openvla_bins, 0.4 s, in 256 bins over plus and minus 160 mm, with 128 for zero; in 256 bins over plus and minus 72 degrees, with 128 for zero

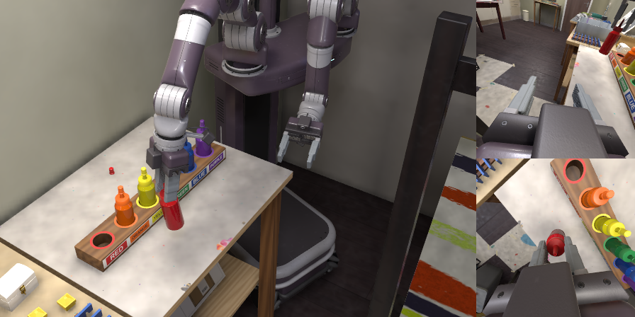R -161 73 1238, -12 84 53, -55 -50 67, 32. L 149 1 1453, -32 77 -56, -94 -20 26, 68. Base. Camera 997, 0 -79 -62

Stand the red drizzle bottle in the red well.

49 131 119 124 101 114 61 128 128 128 128 128 128 184 128 128 128
